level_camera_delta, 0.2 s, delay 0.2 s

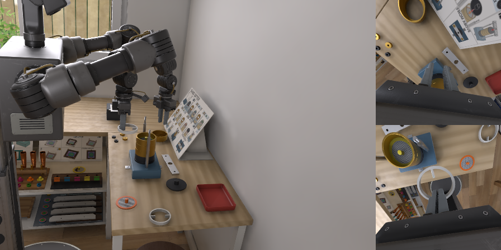R -202 540 1177, 0 100 -1, 25 -1 -97, 3. L -50 604 1438, 0 100 -1, 79 0 -61, 24. Base. Camera 1556, 5 39 92, 99 -13 0

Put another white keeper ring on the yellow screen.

R536502592501500500497 L504549590501504500540 B500500500
